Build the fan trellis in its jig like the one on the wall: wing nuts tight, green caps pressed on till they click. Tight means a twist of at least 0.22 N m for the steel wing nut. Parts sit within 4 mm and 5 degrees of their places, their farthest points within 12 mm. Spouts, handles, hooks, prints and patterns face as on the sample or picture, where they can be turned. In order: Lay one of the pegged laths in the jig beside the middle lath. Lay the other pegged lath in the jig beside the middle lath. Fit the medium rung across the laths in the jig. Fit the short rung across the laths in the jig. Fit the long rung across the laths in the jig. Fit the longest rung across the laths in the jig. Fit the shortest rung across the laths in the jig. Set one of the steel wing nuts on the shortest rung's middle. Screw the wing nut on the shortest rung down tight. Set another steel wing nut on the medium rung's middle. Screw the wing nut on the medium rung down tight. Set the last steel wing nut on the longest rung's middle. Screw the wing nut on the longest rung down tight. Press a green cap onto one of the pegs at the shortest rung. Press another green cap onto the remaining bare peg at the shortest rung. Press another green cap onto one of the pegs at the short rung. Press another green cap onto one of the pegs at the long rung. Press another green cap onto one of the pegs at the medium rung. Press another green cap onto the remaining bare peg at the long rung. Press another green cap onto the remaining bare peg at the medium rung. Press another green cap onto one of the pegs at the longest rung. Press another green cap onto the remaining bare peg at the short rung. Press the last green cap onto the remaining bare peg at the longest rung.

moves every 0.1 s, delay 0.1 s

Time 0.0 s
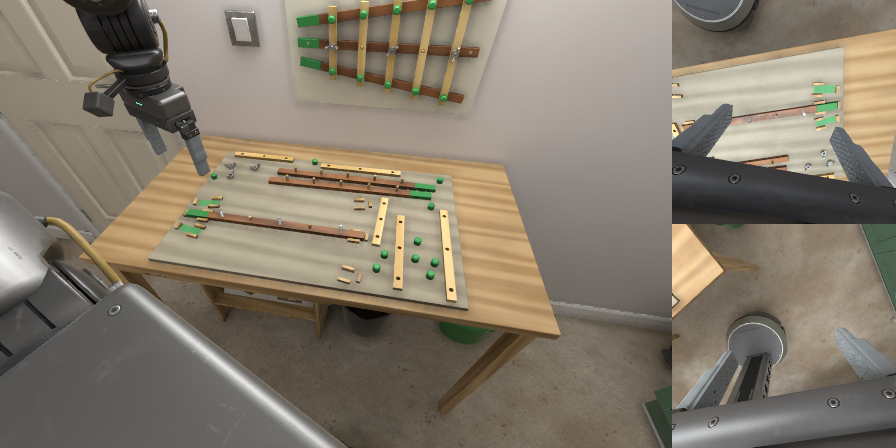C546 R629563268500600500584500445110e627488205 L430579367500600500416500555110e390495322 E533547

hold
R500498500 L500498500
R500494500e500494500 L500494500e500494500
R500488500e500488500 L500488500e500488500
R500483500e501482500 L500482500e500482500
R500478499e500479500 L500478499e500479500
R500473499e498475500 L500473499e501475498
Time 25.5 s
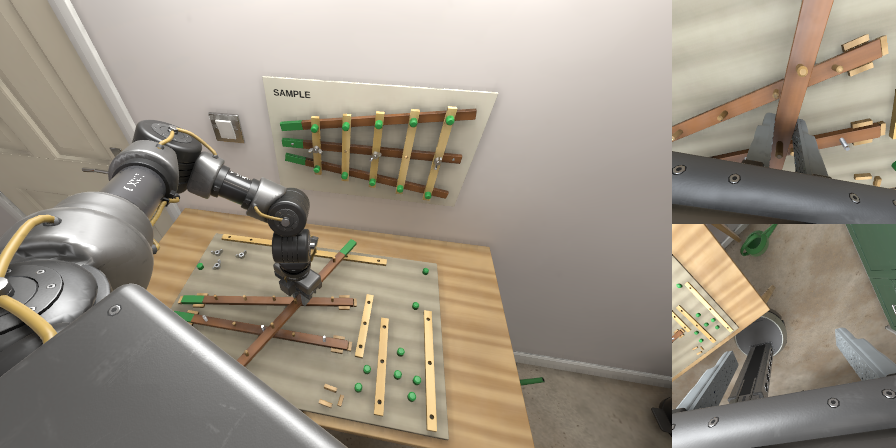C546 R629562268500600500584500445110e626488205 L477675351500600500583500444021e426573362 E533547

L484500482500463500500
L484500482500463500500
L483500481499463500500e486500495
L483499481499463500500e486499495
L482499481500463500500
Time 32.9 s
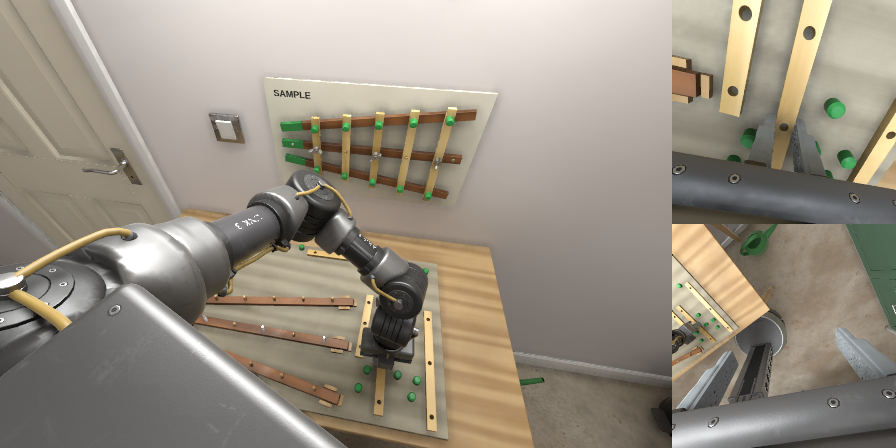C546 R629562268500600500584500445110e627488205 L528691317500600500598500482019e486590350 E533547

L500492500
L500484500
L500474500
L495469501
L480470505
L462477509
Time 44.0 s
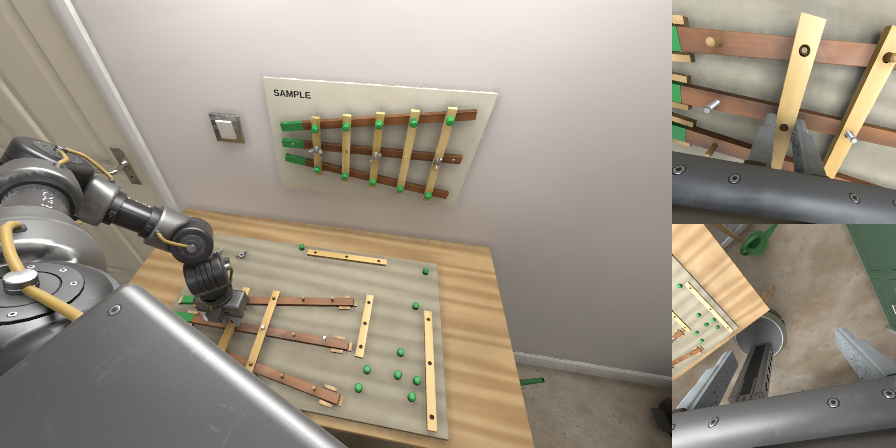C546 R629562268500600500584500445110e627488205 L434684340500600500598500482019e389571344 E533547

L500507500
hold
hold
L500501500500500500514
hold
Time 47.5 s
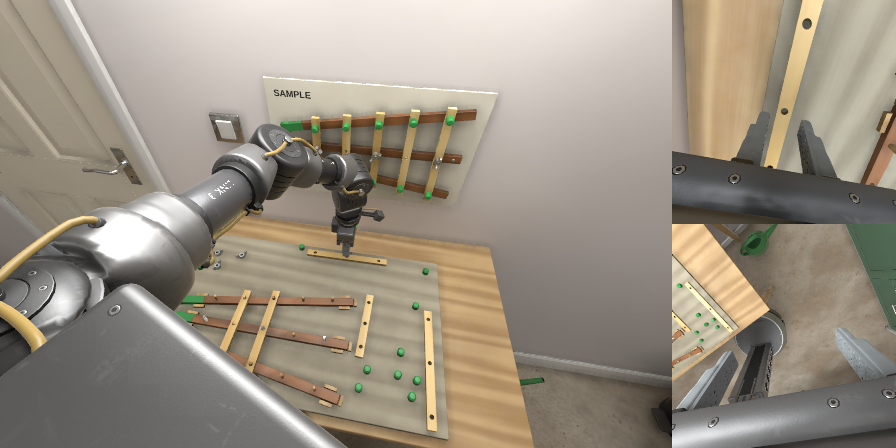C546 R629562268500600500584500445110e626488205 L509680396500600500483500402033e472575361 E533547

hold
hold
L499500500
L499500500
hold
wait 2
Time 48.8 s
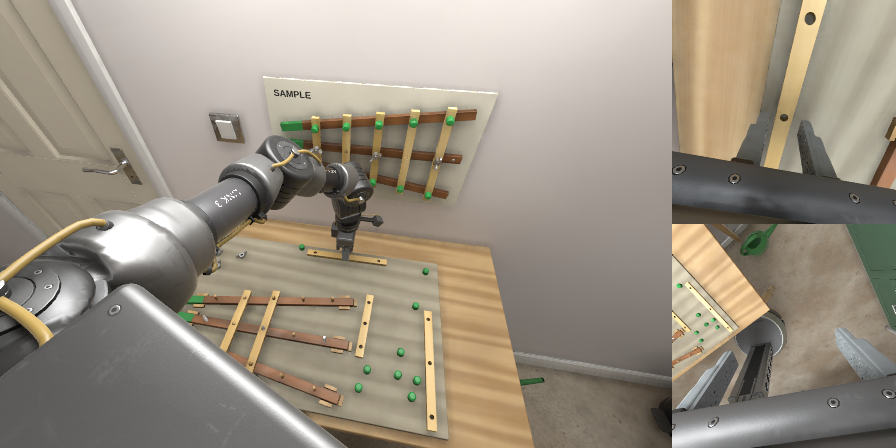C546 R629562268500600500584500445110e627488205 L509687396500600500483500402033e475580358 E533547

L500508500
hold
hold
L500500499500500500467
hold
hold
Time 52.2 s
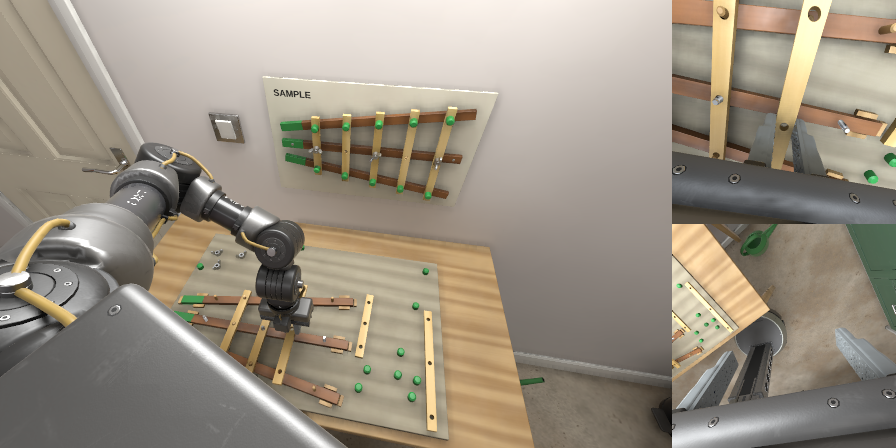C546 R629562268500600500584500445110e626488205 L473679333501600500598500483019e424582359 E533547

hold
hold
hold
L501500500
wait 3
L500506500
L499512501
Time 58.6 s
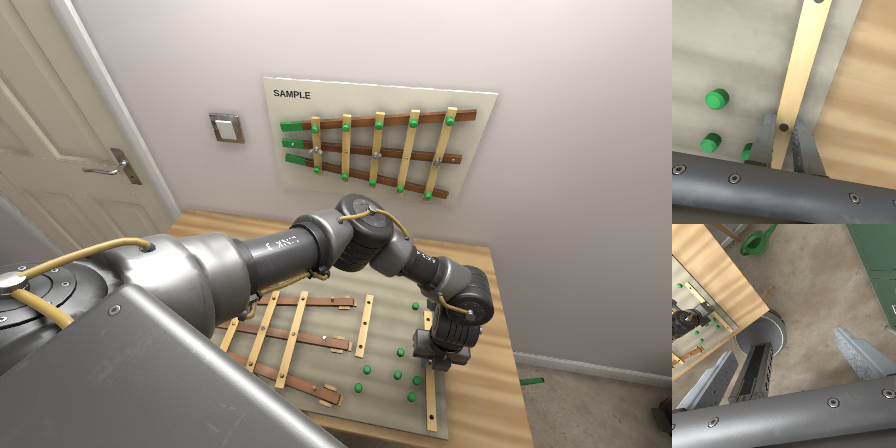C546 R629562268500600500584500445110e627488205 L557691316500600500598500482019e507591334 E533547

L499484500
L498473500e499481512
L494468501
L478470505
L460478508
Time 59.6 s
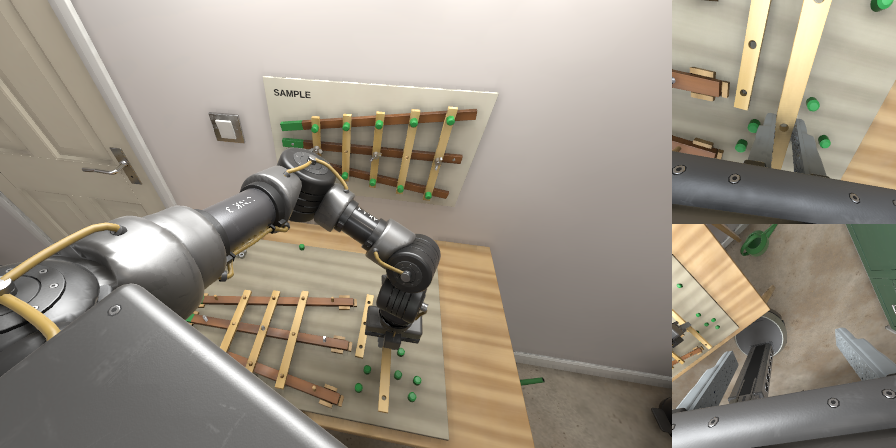C546 R629562268500600500584500445110e627488205 L527675322500600500598500482019e485582354 E533547

L435501513e440496517
L439503512e441497513
L445504511
L461508508500499500500
L477510505
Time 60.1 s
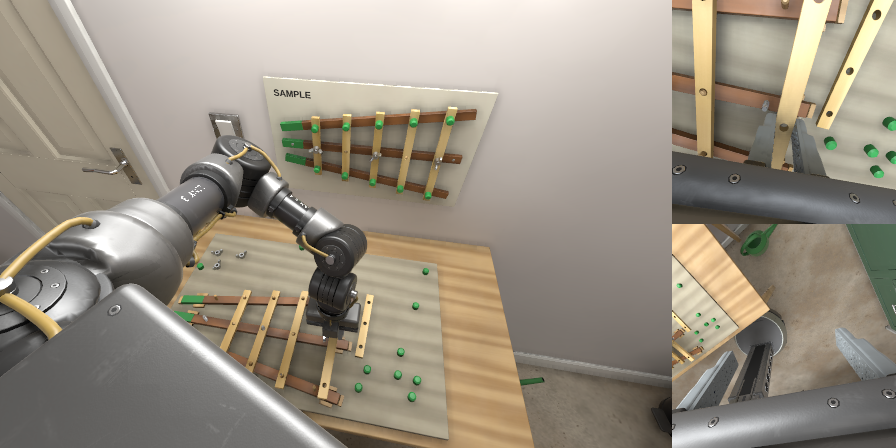C546 R629562268500600500584500445110e627488205 L497676328500600500598500482019e456580362 E533547

L491507502
hold
L501500500
hold
hold
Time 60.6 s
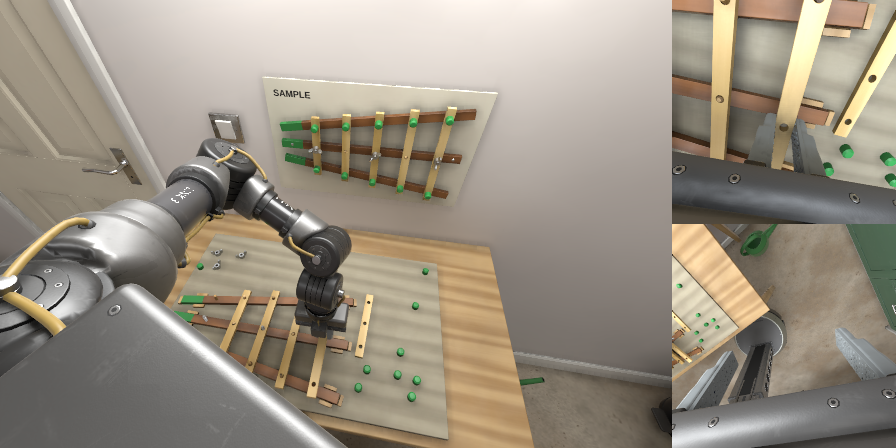C546 R629562268500600500584500445110e626488205 L492679329500600500598500483019e448582362 E533547

L499506500
L500513500
L501516500
L501515501
L500514500
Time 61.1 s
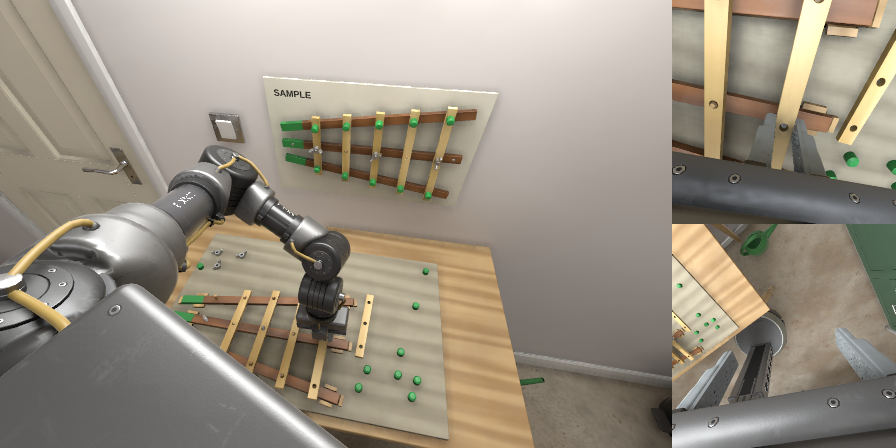C546 R629562268500600500584500445110e627488205 L493684329500600500598500482019e449585361 E533547

L500512500
hold
L500502500
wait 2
L500501500500500500514
hold
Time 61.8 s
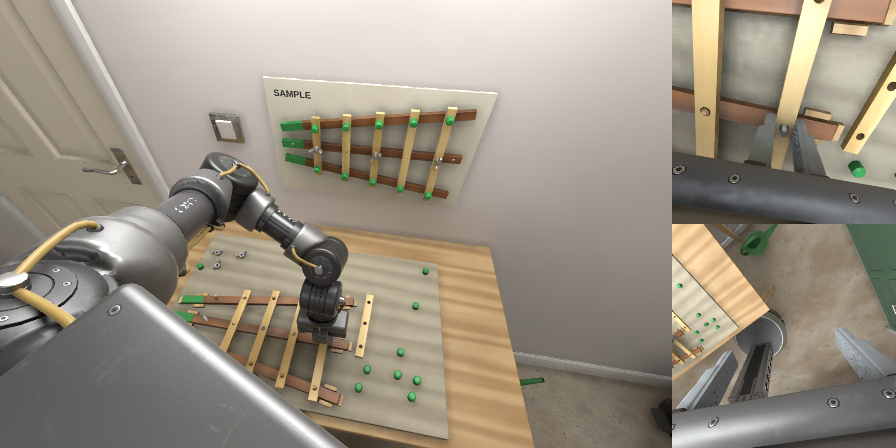C546 R629562268500600500584500445110e626488205 L493687330500600500598500482019e448588360 E533547

hold
hold
L500495500
L500488499
L502478501
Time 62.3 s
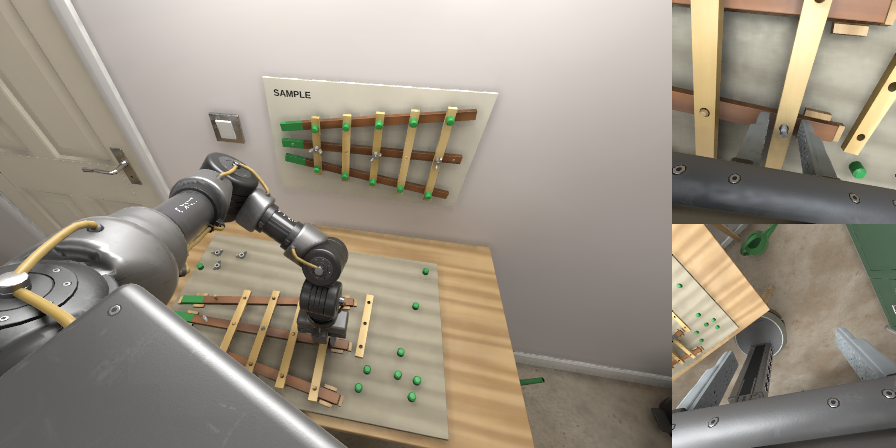C546 R629562268500600500584500445110e627488205 L493687330500600500598500482033e448587360 E533547

L506470503
L520471509500501500500
L539482517500503500500e532483504
L552495523500504500500e543490499
L555504524500505500500
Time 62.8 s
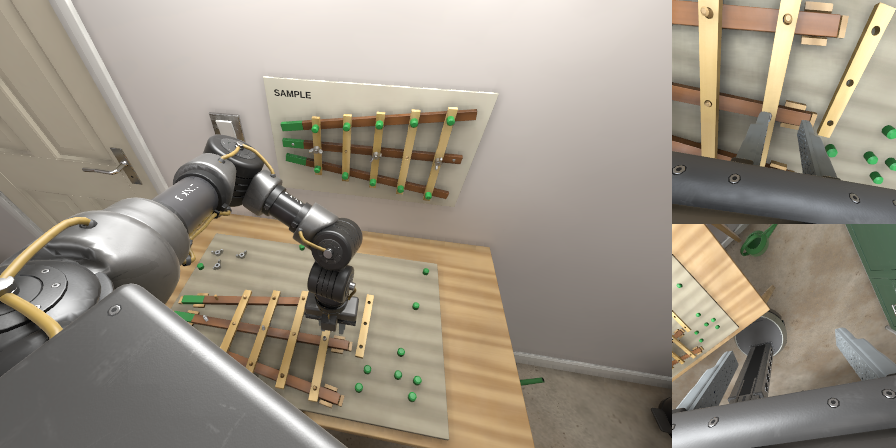C546 R629562268500600500584500445110e627488205 L501676333500600500598500481033e455579363 E533547

L544510519
L527514512500502500500
L511512506
L503506502
hold
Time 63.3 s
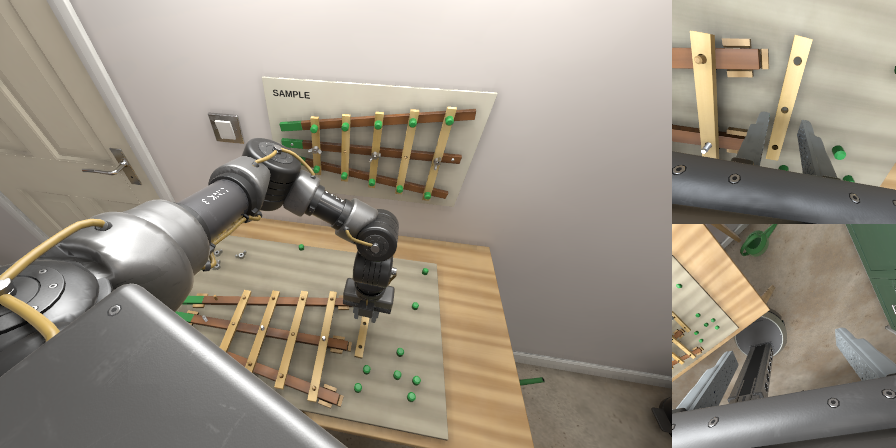C546 R629562268500600500584500445110e626488205 L519680341500600500597500476033e469581360 E533547

hold
hold
L500506499
L499512499
L499518499
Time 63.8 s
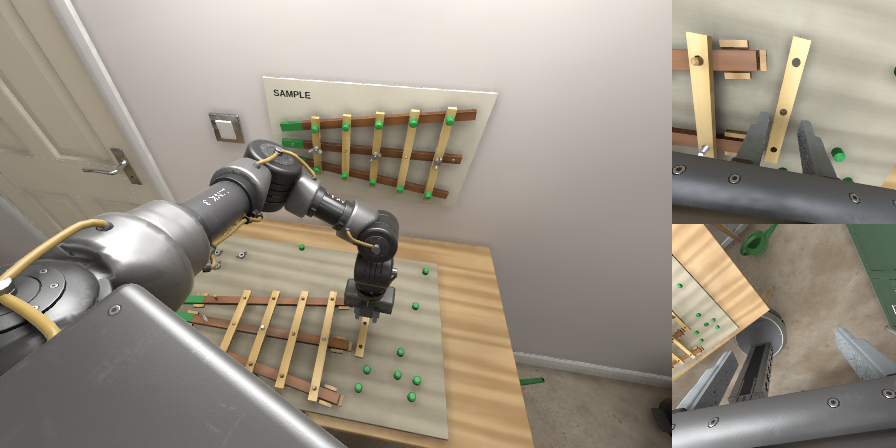C546 R629562268500600500584500445110e626488205 L519681341500600500597500476033e470581359 E533547

L499520501
L500518500
L500514500500501500500
L501507500
hold
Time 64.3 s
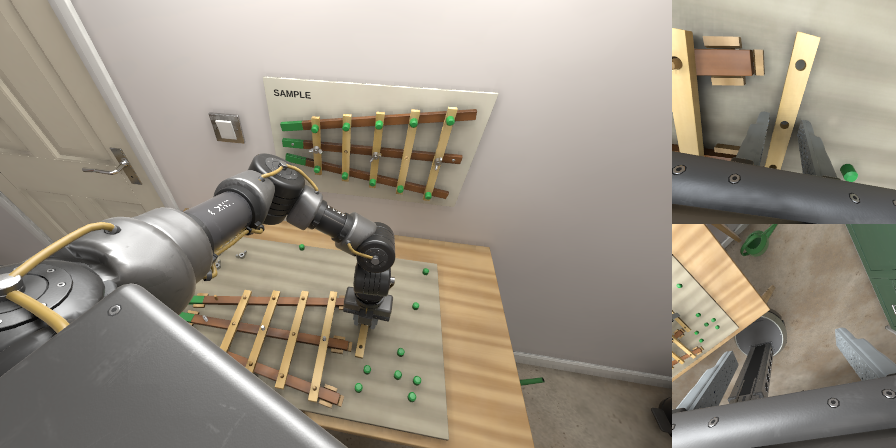C546 R629562268500600500584500445110e627488205 L519689341500600500597500476033e471587357 E533547

hold
L499499500500500500467
hold
hold
hold
L500500500
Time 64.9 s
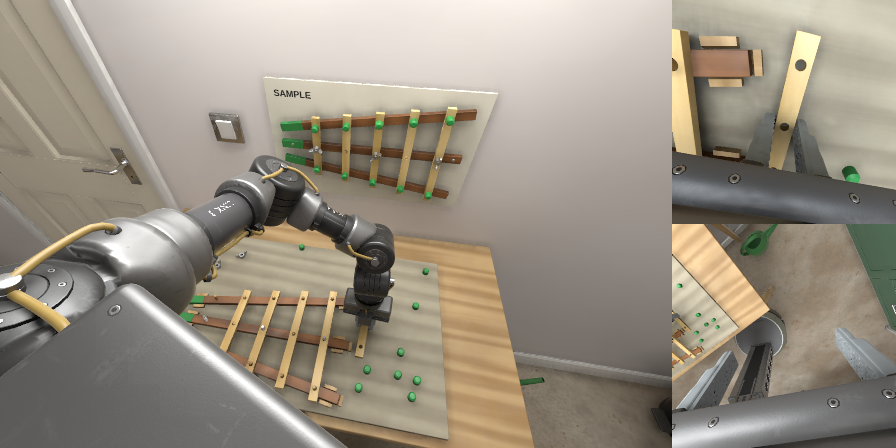C546 R629562268500600500584500445110e627488205 L519690341500600500597500475020e471587357 E533547

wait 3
L500493500
L500484500
L499473500
L494468500
L478471500
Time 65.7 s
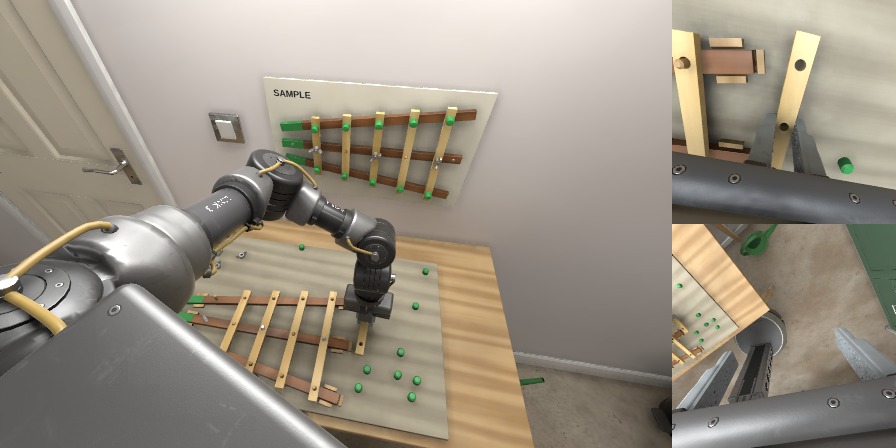C546 R629562268500600500584500445110e626488205 L519685341500600500597500475019e470584358 E533547

L460478501500499500500e463482512
L444489501e449488510
L436496502e440492506
L432501501499499500500e435496501
L433500501500498500500e433494497
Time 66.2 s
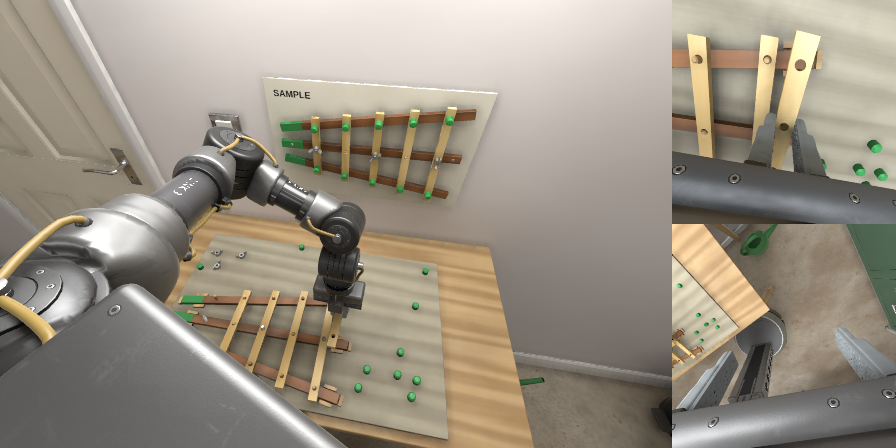C546 R629562268500600500584500445110e627488205 L499675342500600500597500476019e450577364 E533547

L433500500500498500500e432492492
L434500500500498500500
L433500501
L433500501500498501500
L433500501
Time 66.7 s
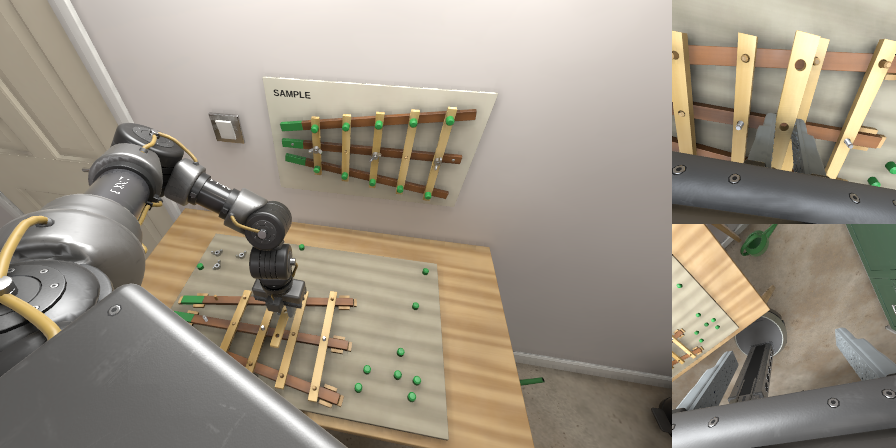C546 R629562268500600500584500445110e626488205 L465675342501600500598499479019e415573359 E533547

L434501501500498500500
L434500501
L434500501500499500500
L438502501500499500500
L445504501
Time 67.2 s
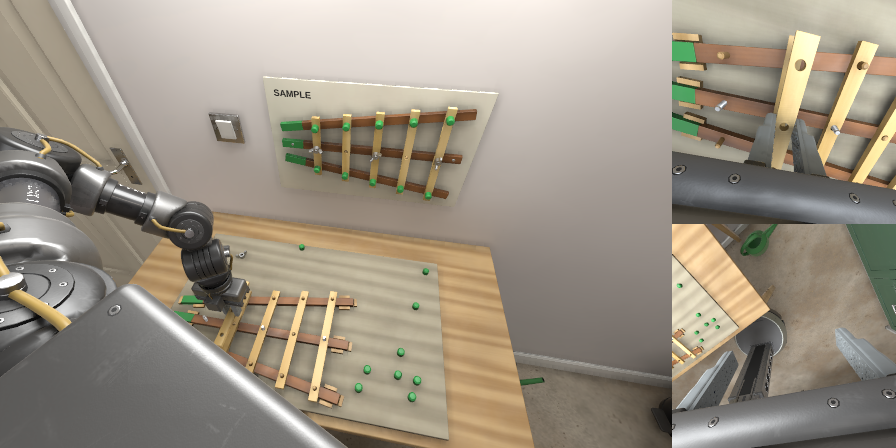C546 R629562268500600500584500445110e627488205 L435675343500600500598500481019e385565342 E533547

L460508501
L477510501
L491507501
hold
hold
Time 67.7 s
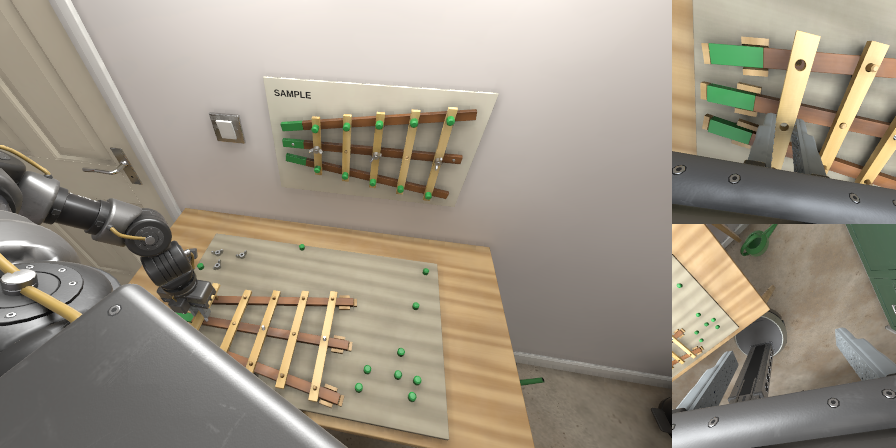C546 R629562268500600500584500445110e627488205 L414679344500600500598500482019e376561333 E533547

hold
hold
L501506500
L501512500
L501516500
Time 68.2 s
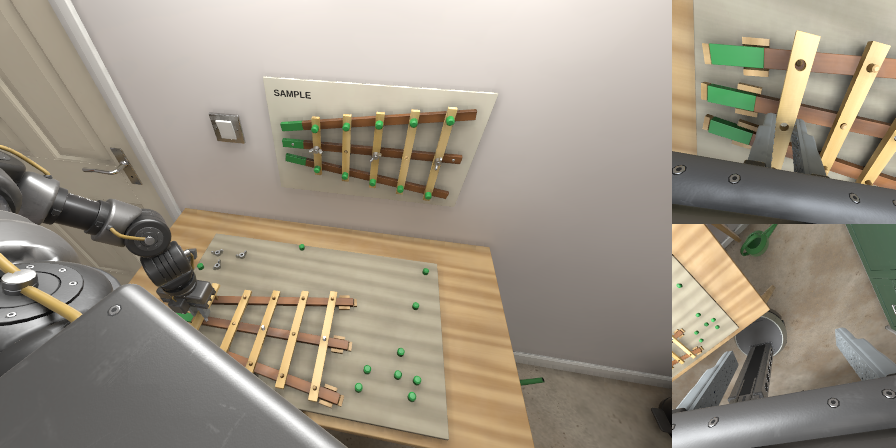C546 R629562268500600500584500445110e627488205 L414680344500600500598500482019e376562333 E533547

L501515499
L500514499
L500511499
L499507500
hold
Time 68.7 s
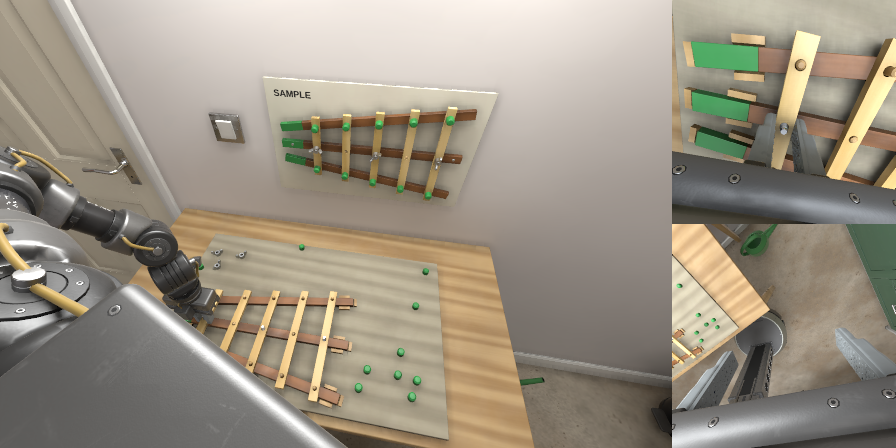C546 R629562268500600500584500445110e627488205 L414687344500600500598500482019e379566336 E533547

hold
hold
hold
L500501500500500500514
hold
hold
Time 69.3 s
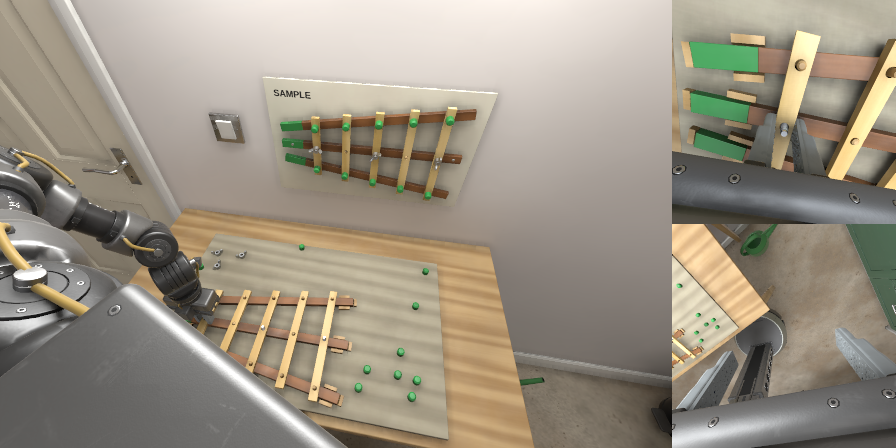C546 R629562268500600500584500445110e627488205 L414687344500600500598500482019e379566336 E533547

hold
hold
hold
L500495500
L500488500
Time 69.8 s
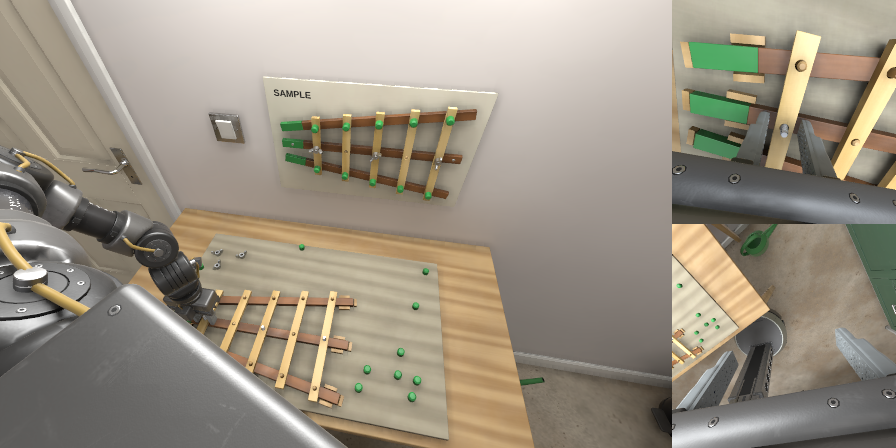C546 R629562268500600500584500445110e627488205 L414688344500600500598500482033e379566336 E533547

L500478503500500500497
L499469508
L497471524500501500500
L494483545500504500500
L493494562500506500500e515500518
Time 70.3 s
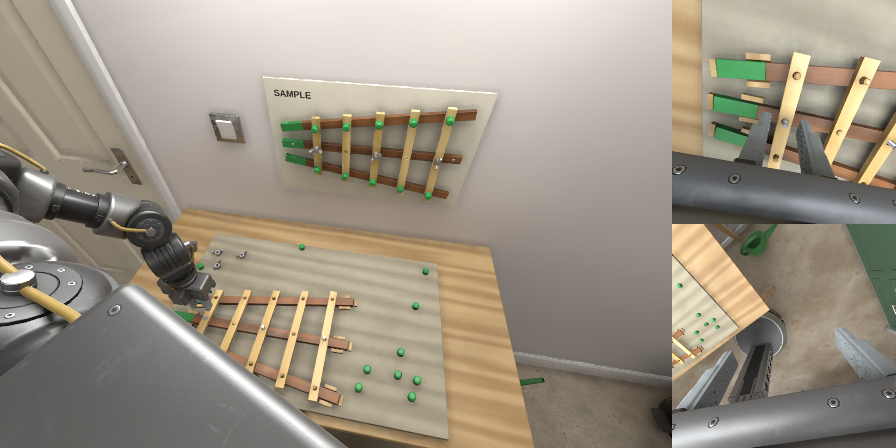C546 R629562268500600500584500445110e627488205 L413676350500600500598500481030e375560333 E533547

L492499570500508500500e522505523
L492502569500508501500e526507525
L492507562500508501500e530510526
L494510549501506500500
L496513531501504500500
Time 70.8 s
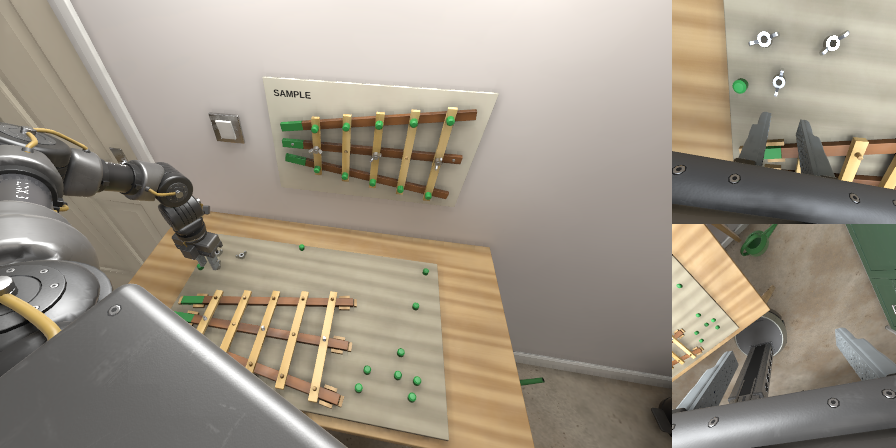C546 R629562268500600500584500445110e627488205 L410677382501600500595499468030e386563343 E533547

L497512514
L499507505
hold
hold
hold
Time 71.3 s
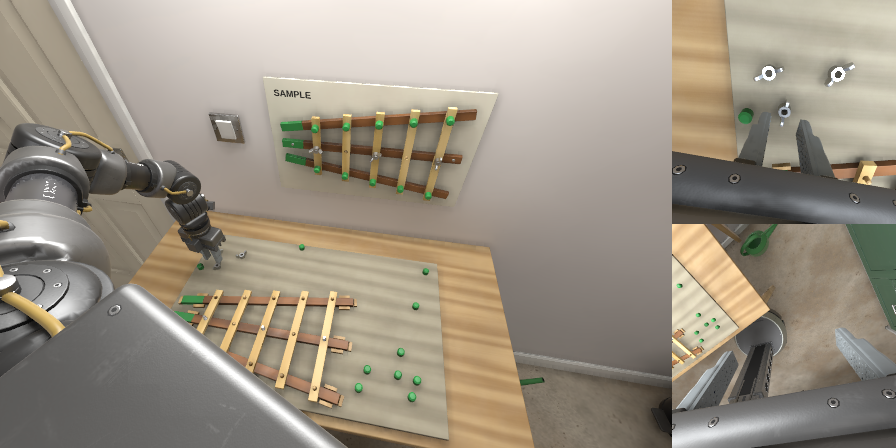C546 R629562268500600500584500445110e627488205 L409681389500600500594500466030e393567348 E533547

hold
L500505500
L501511500500501500500
L501518500
L500520500
L500518500
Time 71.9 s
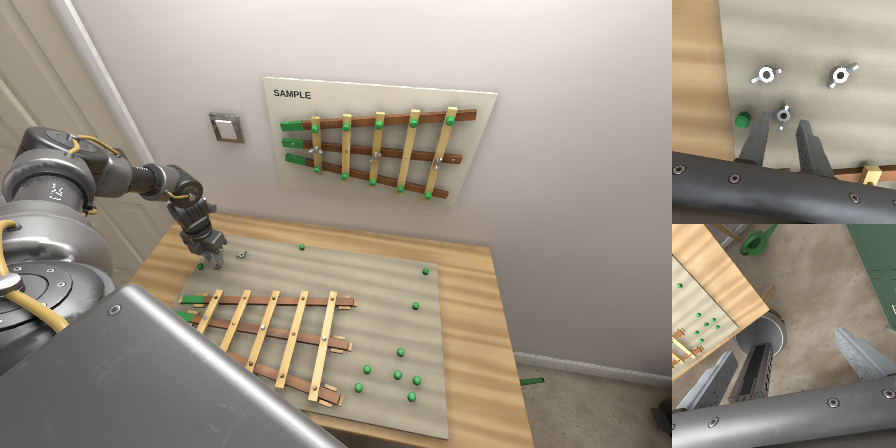C546 R629562268500600500584500445110e627488205 L409685389500600500594500466030e394569349 E533547

L500513500
L501507500500500500500
hold
hold
L500499500500500500470
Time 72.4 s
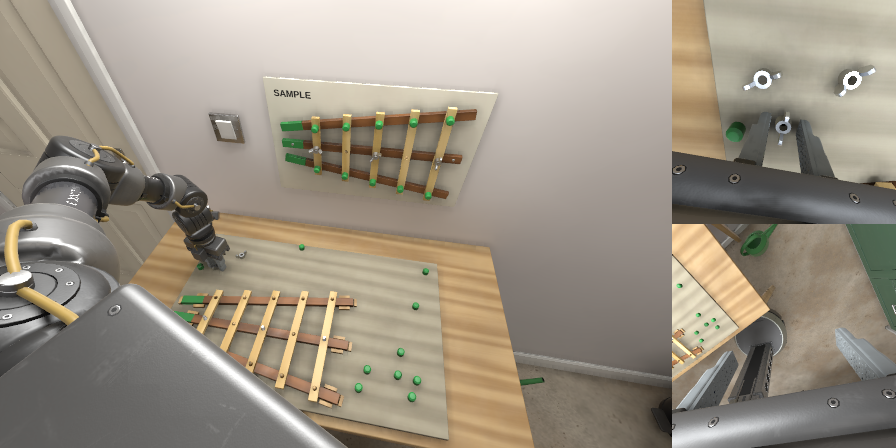C546 R629562268500600500584500445110e627488205 L409691388500600500594500465030e397573350 E533547

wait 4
L500500500
hold
hold
L500492500
L500483500
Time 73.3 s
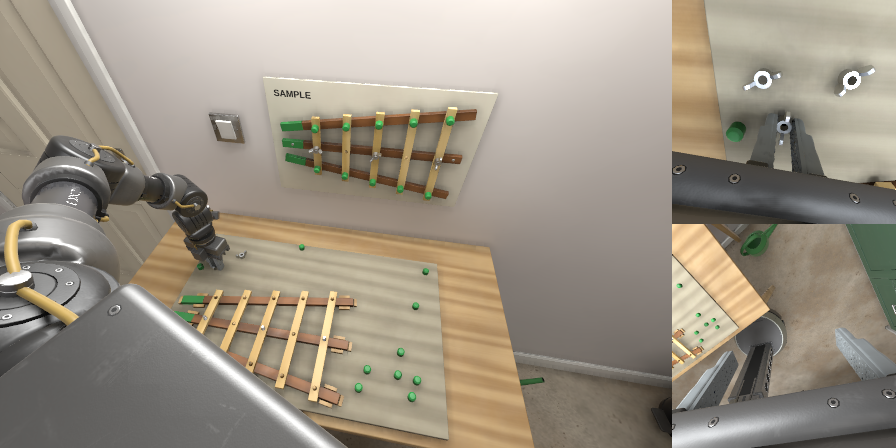C546 R629562268500600500584500445110e627488205 L409690389500600500594500466016e397573350 E533547

L500472498
L501467494500497500500
L501471481500484500500
L503480469499468500500
L504490465499453500500
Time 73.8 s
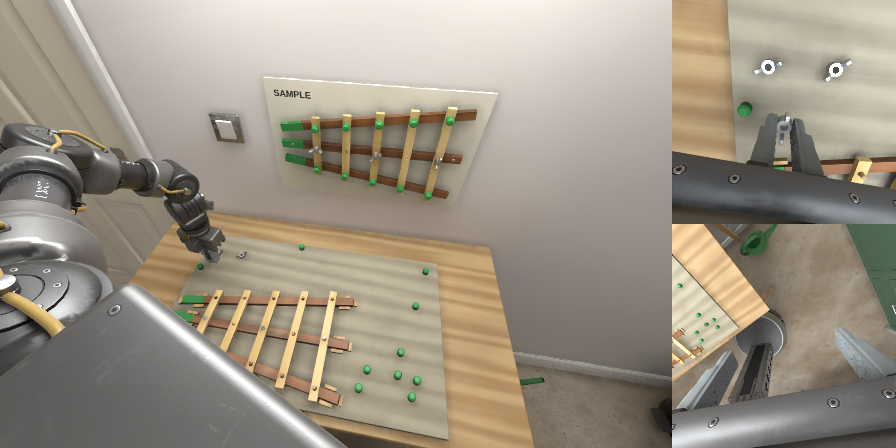C546 R629562268500600500584500445110e627488205 L409679387500600500595500469016e389565346 E533547

L504496469500446500500
L504500472500442500500
L503501474499441500500
L503501475499441499500
L503500476500441499500
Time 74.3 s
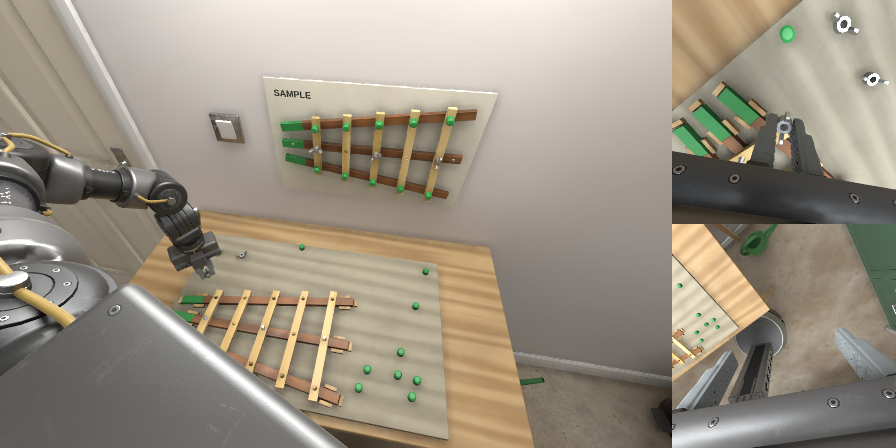C546 R629562268500600500584500445110e627488205 L411675370500600500580500560016e381563338 E533547

L503500477500441500500
L503500477499441500500
L503500476499442500500
L503500475500442500500
L503500472500442500500
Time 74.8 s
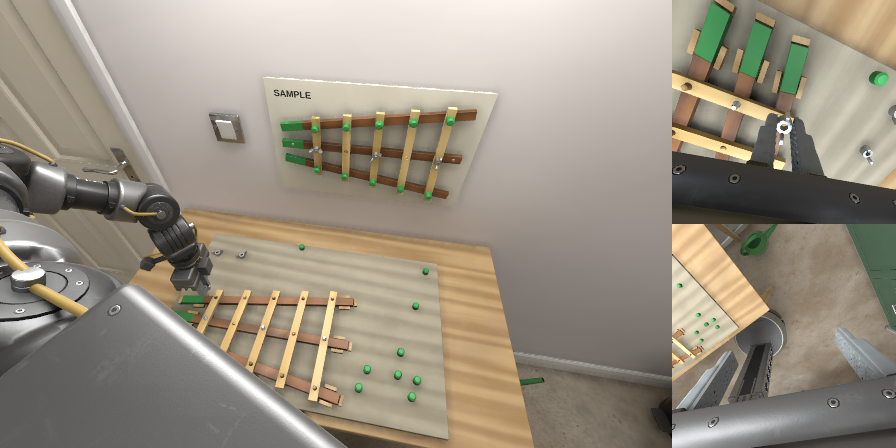C546 R629562268500600500584500445110e627488205 L413676358500600500491500600016e377562334 E533547

L504500470500444500500
L503499473499454499500
L503500478499467499500
L502500488500482500500
hold
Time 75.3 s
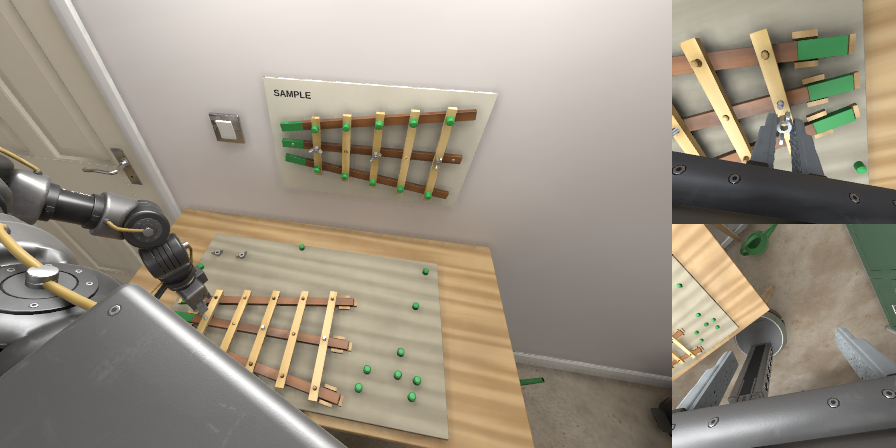C546 R629562268500600500584500445110e627488205 L414675345501600500420501559016e374560331 E533547

L500500500
hold
hold
L500505499
L499511500
